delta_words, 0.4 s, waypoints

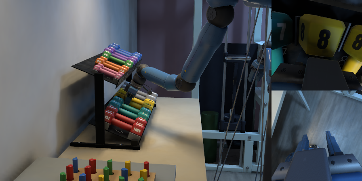R 704 374 2114, -17 88 44, 92 -1 38, 49. L -58 496 1946, -44 89 7, 15 -1 99, 37. Base. Camera 587, 0 21 98, 100 0 0

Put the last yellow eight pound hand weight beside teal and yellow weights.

R right 0 L tipleft 1 close 10 B500500500
